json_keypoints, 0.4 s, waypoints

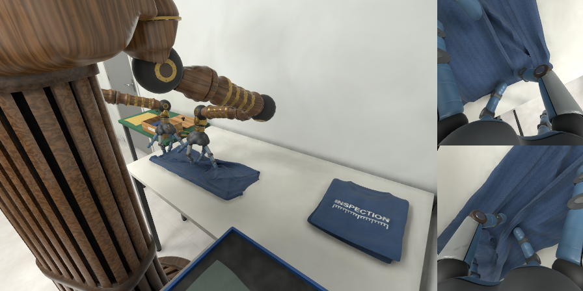R 531 -71 43, -28 14 -95, 89 -33 -31, 31, tips 0 -25 179, 145 0 158, 0 25 179, -146 0 157. L 636 183 35, -30 -3 -95, -95 2 30, 31, tips 0 25 179, 145 0 158, 0 -25 179, -143 0 161. Base. Camera -422 -579 694, 83 31 -47, 31 -95 -8
{"right": {"points": [564.8, -87.3, 157.4, 508.6, -62.5, 51.2, 553.7, -79.1, 35.5], "thumb": [0.0, -25.1, 179.2], "index": [145.5, 0.0, 157.9], "middle": [-0.3, 25.1, 179.1], "ring": [-145.9, 0.0, 157.3]}, "left": {"points": [672.9, 186.1, 149.6, 612.4, 183.4, 42.9, 660.6, 182.2, 27.6], "thumb": [0.0, 25.0, 178.8], "index": [145.4, 0.0, 157.6], "middle": [0.0, -25.1, 179.3], "ring": [-142.5, 0.0, 160.7]}, "base": [0.0, 0.0, 0.000]}

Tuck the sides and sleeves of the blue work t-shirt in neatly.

{"right": {"points": [552.8, -81.5, 156.9, 496.9, -56.7, 50.7, 541.5, -73.2, 35.2], "thumb": [0.0, -25.0, 179.3], "index": [145.6, 0.0, 157.9], "middle": [-0.3, 24.8, 179.1], "ring": [-146.0, 0.0, 157.0]}, "left": {"points": [662.1, 191.8, 148.5, 600.5, 189.2, 42.5, 648.5, 188.0, 26.7], "thumb": [0.0, 25.7, 178.7], "index": [145.6, 0.0, 157.4], "middle": [0.0, -24.8, 179.3], "ring": [-144.3, 0.0, 158.7]}}
